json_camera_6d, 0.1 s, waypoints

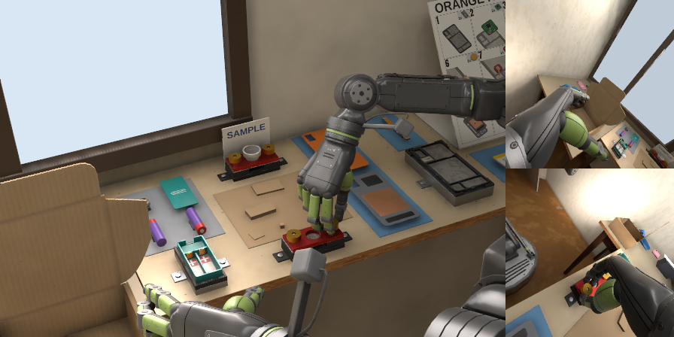R 136 90 1396, 6 84 55, -59 47 -65, 21, tips 16 28 125, 24 64 125, 6 64 125, -10 40 66, -22 39 59. L -54 140 894, -11 -18 98, 99 -1 11, 96, tips 15 12 123, 21 -106 124, 4 -106 125, -13 -107 122, -28 -104 102. Base. Camera 900, -4 -83 -56
{"right": {"position": [0.136, 0.090, 1.396], "rotation": [0.804, 0.283, -0.524, -0.592, 0.470, -0.654], "gripper": 0.021, "thumb": [0.016, 0.028, 0.125], "index": [0.024, 0.064, 0.125], "middle": [0.006, 0.064, 0.125], "ring": [-0.010, 0.040, 0.066], "little": [-0.022, 0.039, 0.059]}, "left": {"position": [-0.054, 0.140, 0.894], "rotation": [0.011, -0.983, -0.185, 0.994, -0.009, 0.107], "gripper": 0.096, "thumb": [0.015, 0.012, 0.123], "index": [0.021, -0.106, 0.124], "middle": [0.004, -0.106, 0.125], "ring": [-0.013, -0.107, 0.122], "little": [-0.028, -0.104, 0.102]}, "base": [0.000, 0.000, 0.000]}

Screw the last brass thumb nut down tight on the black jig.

{"right": {"position": [0.136, 0.090, 1.396], "rotation": [0.883, 0.215, -0.416, -0.465, 0.514, -0.721], "gripper": 0.005, "thumb": [0.016, 0.036, 0.123], "index": [0.023, 0.061, 0.125], "middle": [0.006, 0.063, 0.125], "ring": [-0.010, 0.041, 0.065], "little": [-0.021, 0.039, 0.059]}, "left": {"position": [-0.054, 0.140, 0.895], "rotation": [0.012, -0.983, -0.184, 0.994, -0.008, 0.107], "gripper": 0.096, "thumb": [0.015, 0.012, 0.123], "index": [0.021, -0.106, 0.124], "middle": [0.004, -0.106, 0.125], "ring": [-0.013, -0.107, 0.122], "little": [-0.028, -0.104, 0.102]}, "base": [0.000, 0.000, 0.000]}
